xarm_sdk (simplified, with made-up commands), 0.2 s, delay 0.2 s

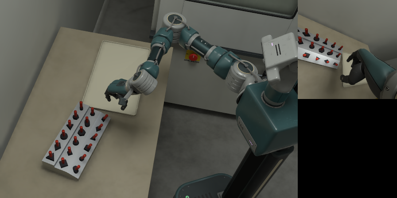R 496 -308 981, 1 0 -100, 58 -81 1, 33, tips 15 13 124, 15 80 126, 6 43 74, -10 40 66, -22 39 60. Base. Camera 803 566 2213, -28 -55 -79, -94 34 10
arm.set_servo_cartesian([496.3, -308.4, 980.5, 179.6, -0.3, 35.5])
arm.set_gripper_position(295)
arm.move_thumb(15.1, 13.5, 124.4)
arm.move_index(15.1, 80.3, 125.7)
arm.move_middle(6.3, 43.3, 73.9)
arm.move_ring(-9.7, 40.1, 65.6)
arm.move_little(-21.5, 39.1, 59.8)
base.move(0.0, 0.0, 0.0)

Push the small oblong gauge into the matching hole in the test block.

arm.set_servo_cartesian([449.0, -268.9, 996.1, 180.0, 0.2, 35.5])
arm.set_gripper_position(293)
arm.move_thumb(15.1, 13.3, 124.4)
arm.move_index(15.1, 80.5, 125.7)
arm.move_middle(6.3, 43.2, 73.9)
arm.move_ring(-9.7, 40.1, 65.0)
arm.move_little(-21.4, 39.4, 59.4)
base.move(-0.1, -0.1, 0.0)
